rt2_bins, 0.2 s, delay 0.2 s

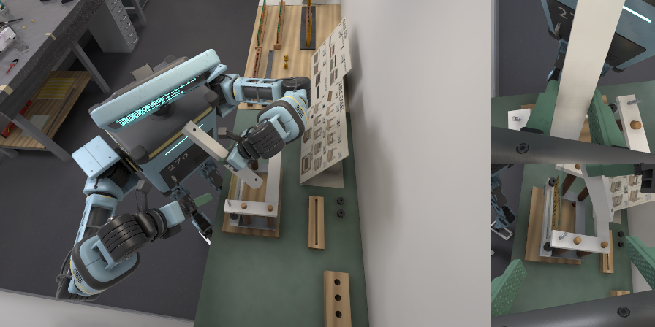R 375 -148 457, -13 70 -71, 55 64 54, 110. L 314 31 422, -64 -21 -74, -31 95 -1, 32. Base. Camera 703 -197 1084, -42 32 -85, 72 69 -9

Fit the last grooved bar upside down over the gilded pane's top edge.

0 128 128 128 128 128 128 1 126 132 119 130 101 81 255 128 128 128
